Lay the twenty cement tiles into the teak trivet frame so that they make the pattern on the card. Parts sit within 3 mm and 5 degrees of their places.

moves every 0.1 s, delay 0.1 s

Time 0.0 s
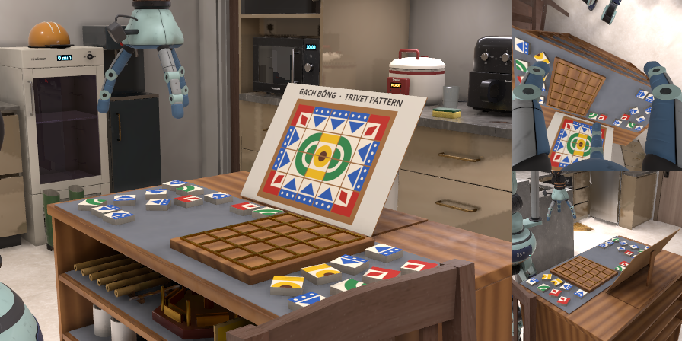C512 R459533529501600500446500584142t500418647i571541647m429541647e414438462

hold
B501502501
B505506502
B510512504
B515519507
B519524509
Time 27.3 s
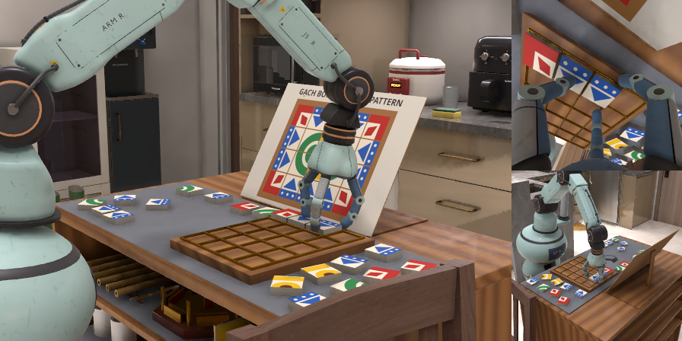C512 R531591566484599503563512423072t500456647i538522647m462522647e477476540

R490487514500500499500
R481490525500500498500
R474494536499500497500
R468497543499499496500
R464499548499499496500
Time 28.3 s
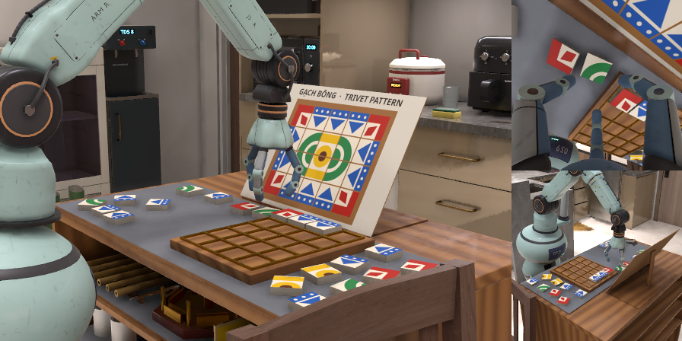C512 R503585603495600501564503423072t500456647i538522647m462522647e458467556

R476510532500500497500
R483515522
R491515511500499499500
R496512505
R499507501
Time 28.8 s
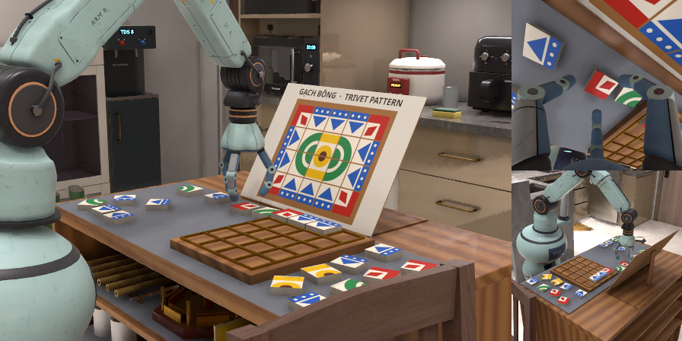C512 R492590618500600500564500424072t500456647i538522647m462522647e453471565

hold
hold
hold
hold
R500509500500502500500t500510500i492495500m508495500
R500517501500503500500t500512500i490494500m510494500
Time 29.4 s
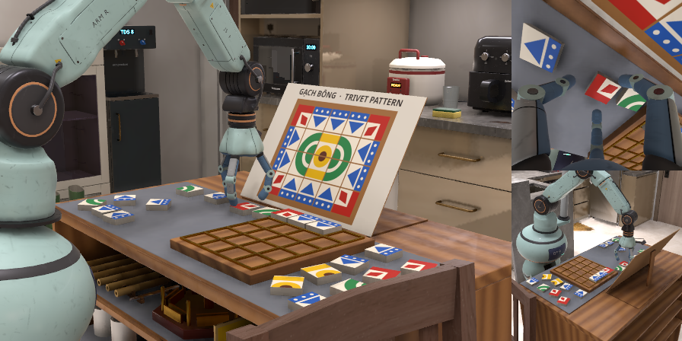C512 R492592618500600500565500424072t500456647i538522647m462522647e454472566

R500514501t500513500i490494500m511494500
Rt500506500i491495500m506496500
Rt500501499i499500499m502499499
R500499500t500503499i495498498m506497498
R500494500t500505498i491496497m510495497
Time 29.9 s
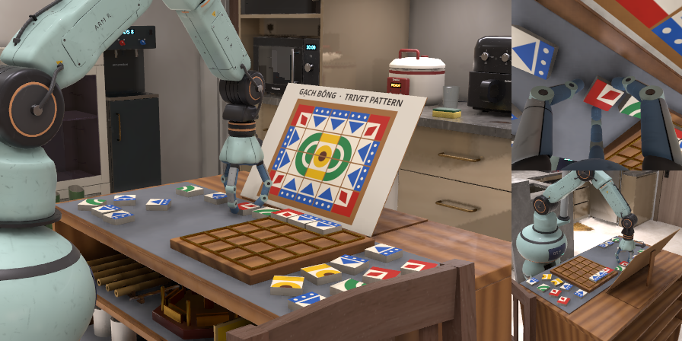C512 R492597618500600500563500422051t500469647i530516647m469517647e455474568

R500487499500499500500t500506498m510495497
R503481496500491499500
R506479491500481499500
R513482482500470499500
R519488474499462499500
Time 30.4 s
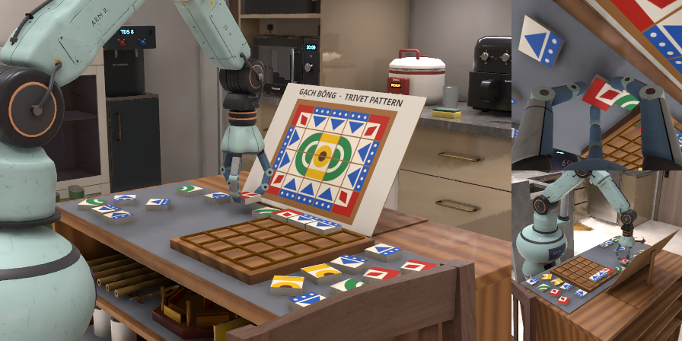C512 R493590616501600500573500432044t500475644i530514646m470514646e453470564

R523492469499457498500
R525496466498455498500
R526498465498454498500
R526500465498453499500
R526500466497453499500
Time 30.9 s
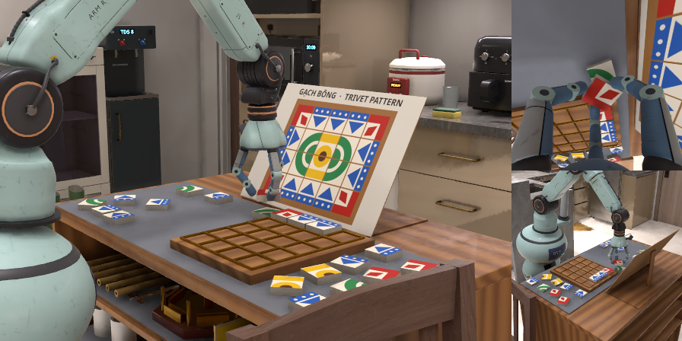C512 R505586600504600500600496503044t500475644i530514646m470513646e457465555

R525500465497453498500
R525500465497453498500
R525500466497454498500
R526500465496453498500
R526500465495454498500
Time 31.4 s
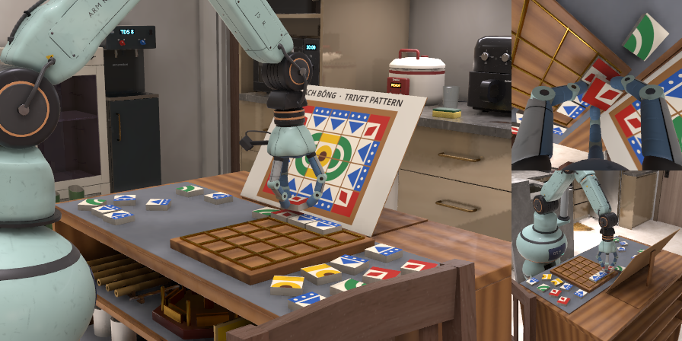C512 R520586581508600500561496579044t500475644i530514646m470513646e462464547

R526500465495454498500
R525500466495454498500
R523499468495457498500
R521499471495460499500
R518500475496466499500
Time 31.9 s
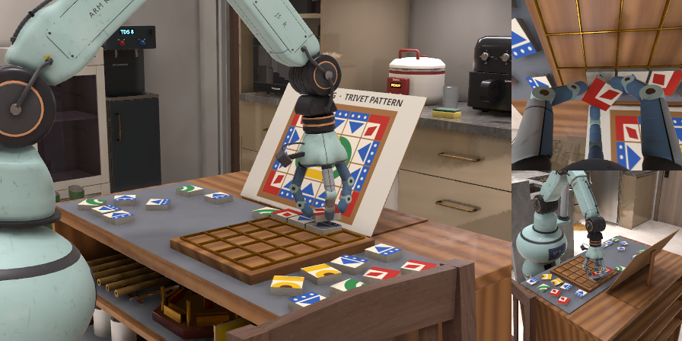C512 R535586561512599499474504597044t500475644i530514646m470513646e469465538

R515501479496473499500
R511501486497481499500
R507501491498487499500
R503501495499493499500
hold
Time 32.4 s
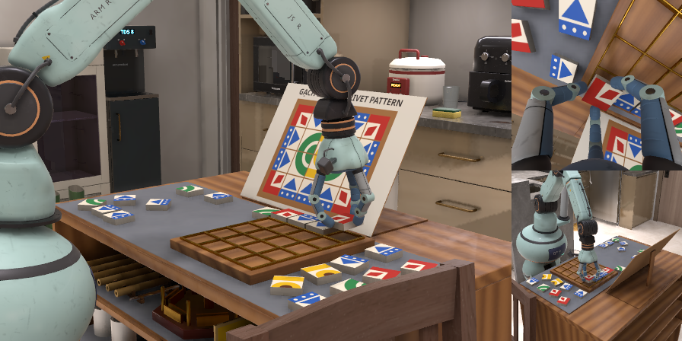C512 R541586553513599499440509579044t500475644i530514646m470513646e471467535

hold
hold
hold
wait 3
R499500502498499499500
R498502503497498498500
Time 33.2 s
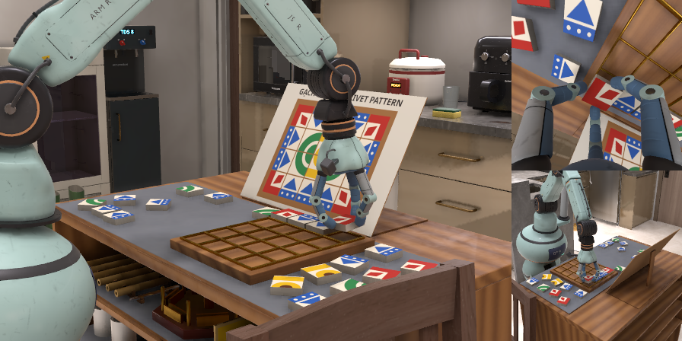C512 R541587553514599498438511578044t500475644i530514646m470513646e471466535

R498508502
R499512501
R498510501500500499500
R496505501
hold
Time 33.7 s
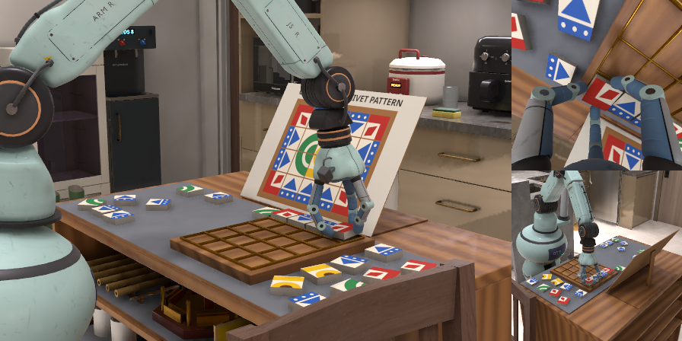C512 R540591554516599496437513577044t500475644i530514646m470513646e472468536

hold
hold
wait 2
Rm509499498
Rt500496501i495500499m505501499
Rt500488502i502505500m498505500
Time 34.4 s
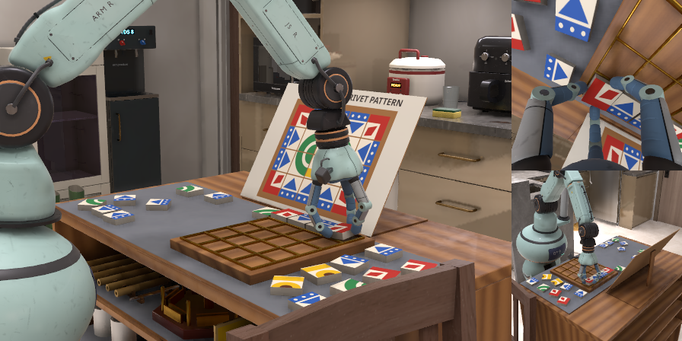C512 R540591554517599496437513577044t500475644i530514646m470513646e472468537

Rt500482502i508508500m493508500
Rt500485501i509508500m492508500
Ri508506500m493506500
Ri503502500m497503500
hold
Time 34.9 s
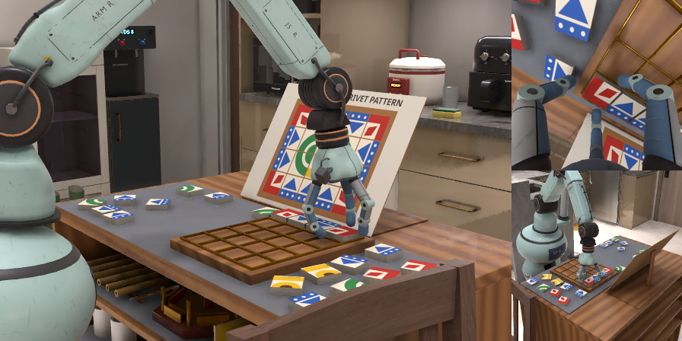C512 R540591554517599496437513577071t500457646i538522646m462522646e472468537

hold
R500495500
R500489498
R497486489500500501500
R494488478
R491492464501500502500
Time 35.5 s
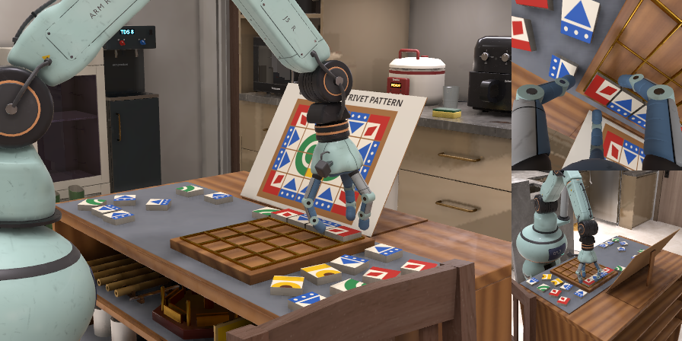C512 R539587552516599496437513577072t500456646i538522646m462522646e470465535

R488496454501500503500
R486498448501501504500
R486499445501501504500
R485500443501500504500
R485500442500500504500
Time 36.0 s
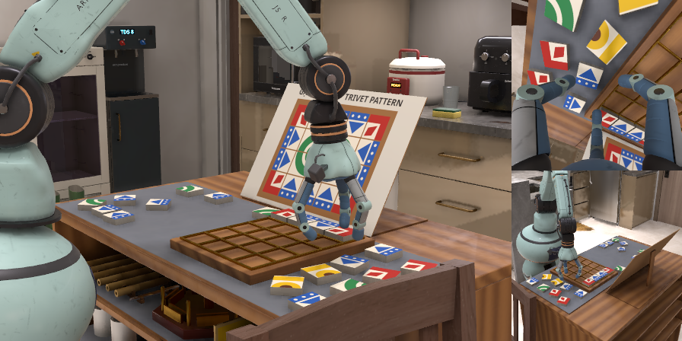C512 R532585524510599498437508577072t500456646i538522646m462522646e467459520

R485500442500501504500
R485500443500501504500
R486501447500500504500
R487503451500500503500
R490509460500501503500
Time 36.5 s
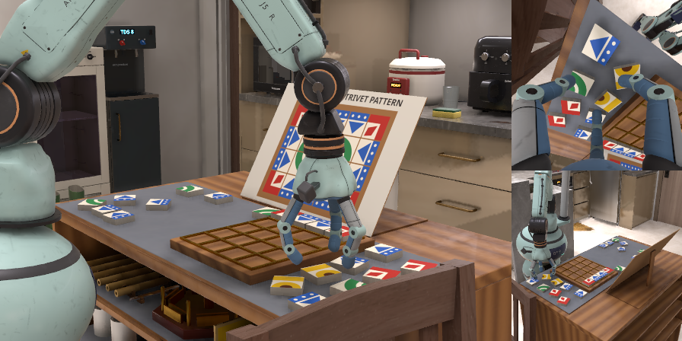C512 R525585497504600500437503578072t500456646i538522646m462522646e467458509

R492514471
R496515483500500502500
R498514493
R499508498
R500503500
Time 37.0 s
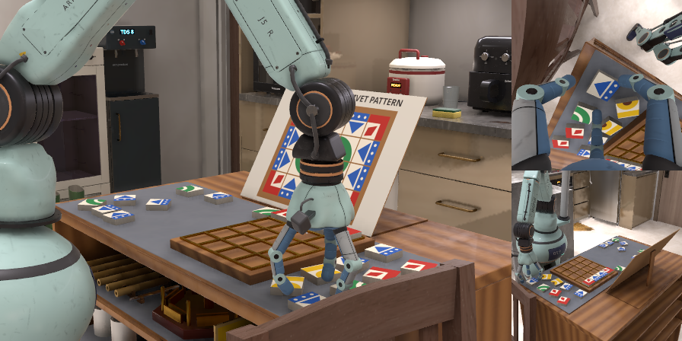C512 R522591483500600501437500578072t500456646i538522646m462522646e471462502

hold
hold
R500500500
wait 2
R500510500t500510500i491495500m509494500
R500518500500501500500t500512500i490494500m510494500
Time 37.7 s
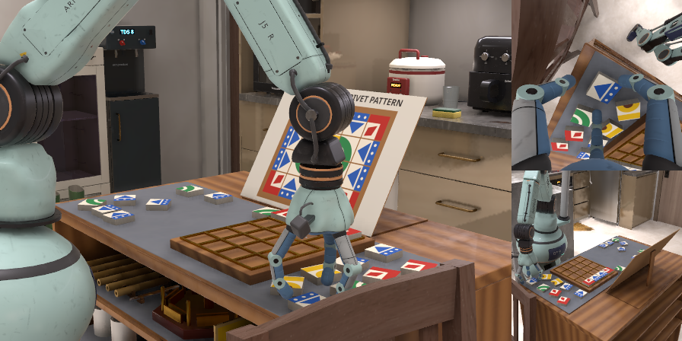C512 R522592483500600500437500578071t500456646i538522646m462522646e471462502

R500514500t500512500i490494500m510494500
Rt500501500i499499500m501499500
Rt500501500i495498499m504498499
R499499500t500503499i492496498m508496498
R500494500
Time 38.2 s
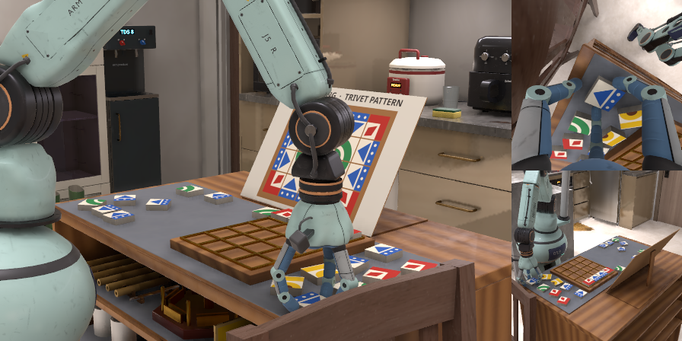C512 R522597483500600500438500578053t500467646i531517647m469517647e474465501

R500486501t500506498i491496497m510495497
R499479508
R497477518500500499500
R494481534500500498500t500501500i491498498m509498498
R493487548500500497500
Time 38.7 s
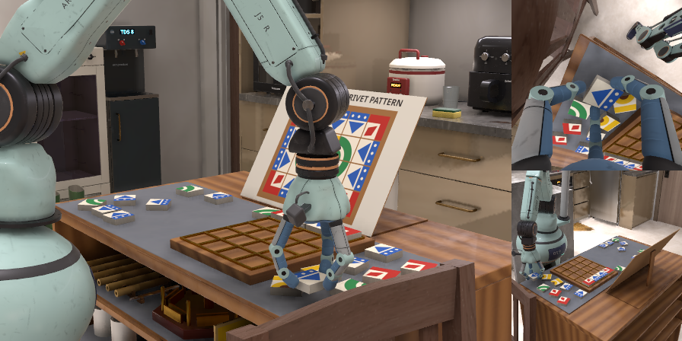C512 R521588488502600500438501579045t500473644i530514646m470513646e469460504

R491494557501500497500
R491498562501500497500
R491500562501500497500
R490500562501500497500
R490500563501499496500
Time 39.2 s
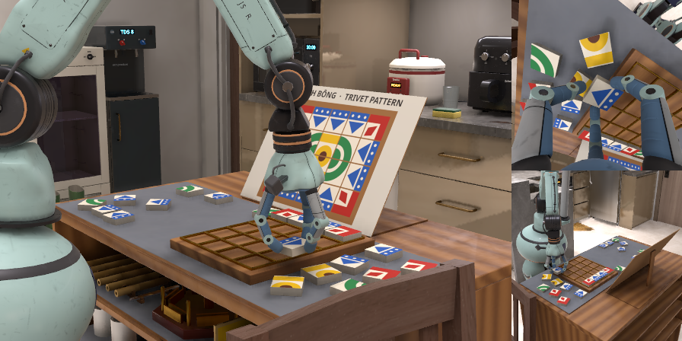C512 R516586520508600500438504579045t500474645i530514646m470513646e461454518

R490500563501499496500
R490500563501500497500
R491500562501500497500
R492501559501500497500
R492501554501500497500
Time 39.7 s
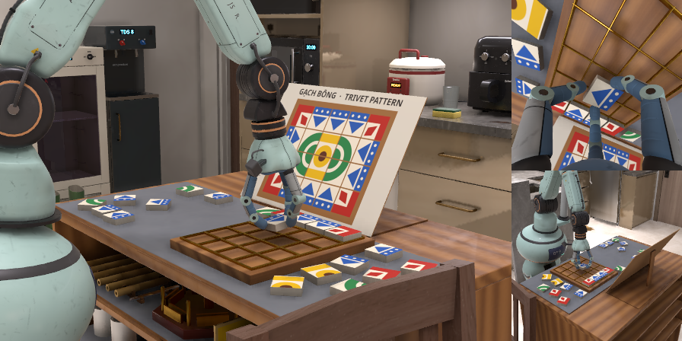C512 R510586553514599501438508578045t500474645i530514646m470513646e455453532

R493500546502500497500
R494500537
R496500525501500499500
R498500517
R499500509
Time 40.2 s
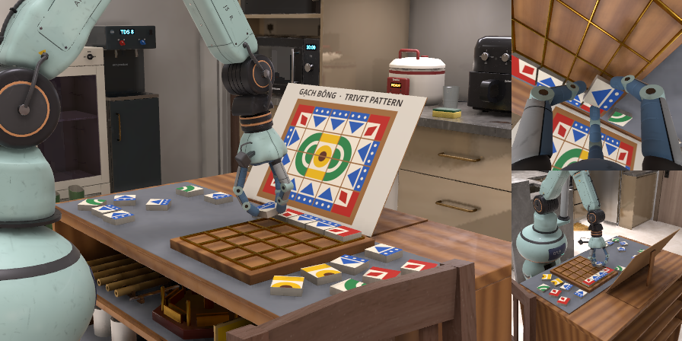C512 R507586574518598502439510578045t500474645i530514646m470513646e453455542

hold
hold
R500500500
hold
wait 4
R499508501501498500500
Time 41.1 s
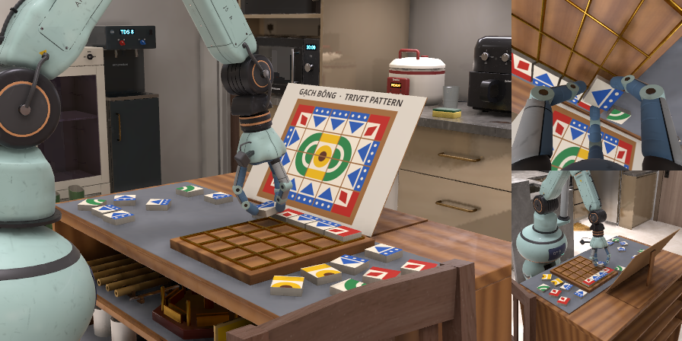C512 R507586575518598503439509578045t500474645i530514646m470513646e453456543

R499515501502497501500
R498512501
R496505501
R496501500501500500500
hold
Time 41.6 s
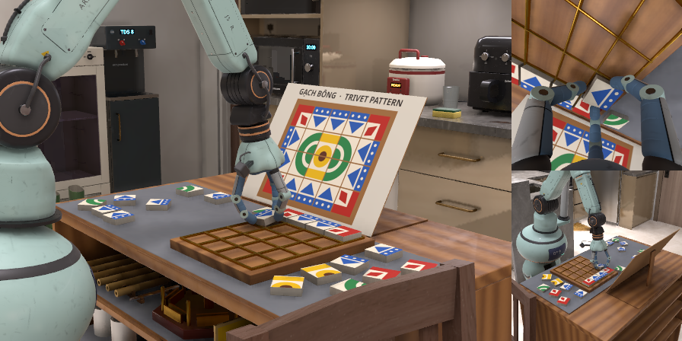C512 R505591576517598505437507577045t500474645i530513646m470513646e455458544

hold
hold
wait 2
Rm509499498
Rt500498501i493500499m507500499
Rt500491502i500504500m500504500
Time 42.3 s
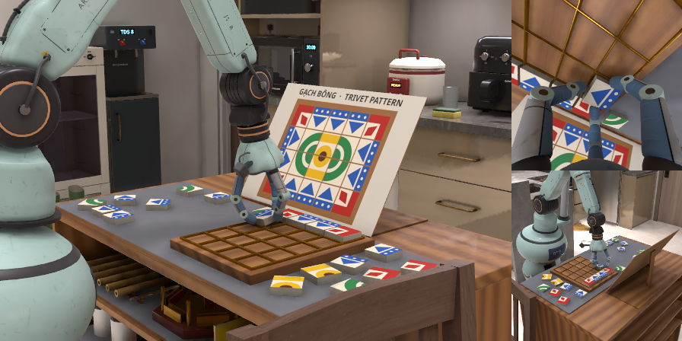C512 R505591576517598506437507577045t500474645i529513646m470513646e455457544

Rt500485502i507508501m494507501
Rt500485501i508509500m492508500
Ri509507500m492508500
Ri505503500m496504500
Ri502501500
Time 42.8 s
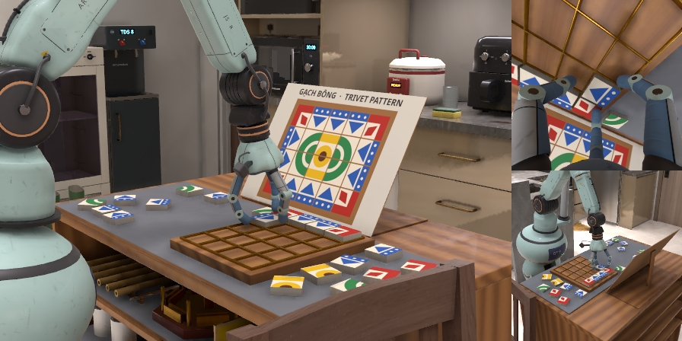C512 R505591576517598506437507577070t500457647i537522646m462521647e455457544

hold
R500496500
R500490500
R493487504499499501500
R482487510499496501500
R469491517499493501500
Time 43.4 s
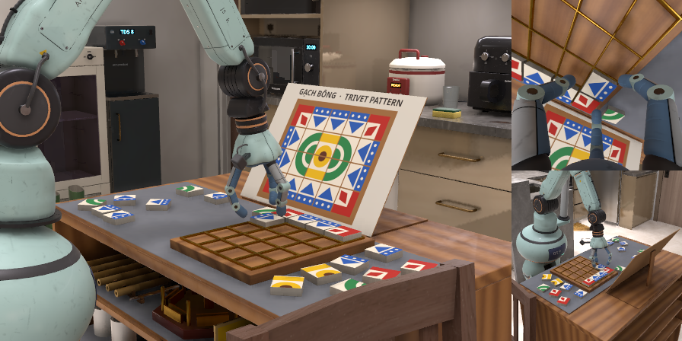C512 R503587577516599505436507576072t500456647i538522646m462522647e452456543

R458495522498492502500
R451498526497490502500
R447500528498489503500
R446500529498488503500
R445500529498488503500
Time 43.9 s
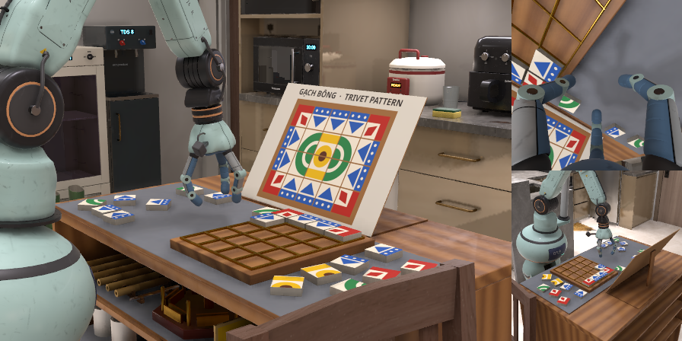C512 R475585591513599504421508561072t500456647i538522646m462522647e440451548

R445500530498488503500
R445501530498488504500
R445501530498488504500
R445500530499488504500
R444500530499488504500
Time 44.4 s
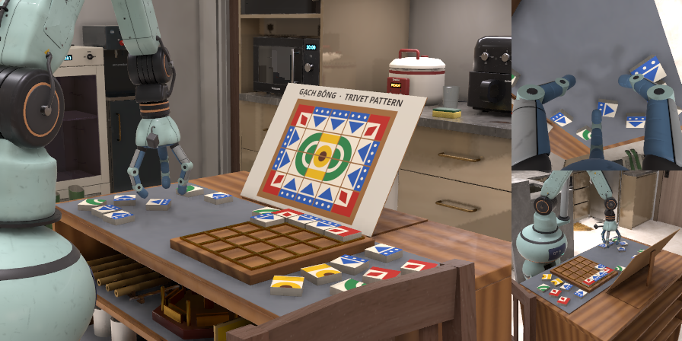C512 R448585605508600502411506544072t500456647i538522646m462522647e431452554

R445501530499489504500
R448502529499489504500
R451502527499489504500
R459506523500491503500
R468513517500493503500
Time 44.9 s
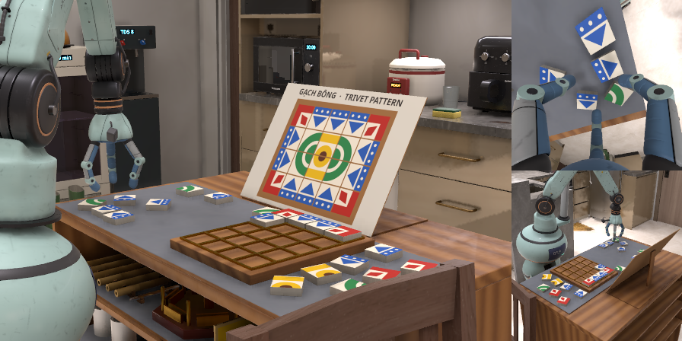C512 R420585620503600500403503525072t500456647i538522646m462522647e420455563

R480517511500494502500
R490516506500496502500
R497510502
R500505500500499501500
hold
